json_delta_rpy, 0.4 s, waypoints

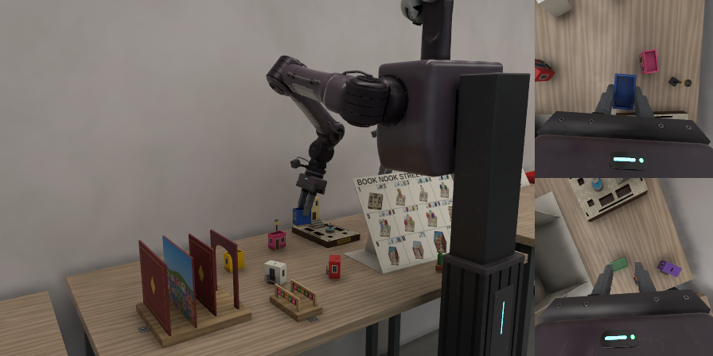R 488 -296 211, 10 29 -95, 94 -34 0, 37. L 455 117 144, 4 34 -94, 99 -12 0, 31. Base. Camera -687 969 532, 83 -52 -19, -53 -85 -2

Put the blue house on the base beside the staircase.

{"right": {"position": {"x": 0.0, "y": 0.4, "z": 0.6}}, "left": {"position": {"x": 45.1, "y": -40.3, "z": -1.0}, "rotation": {"roll": -0.2, "pitch": -0.5, "yaw": -35.1}, "grip": 0.00}}
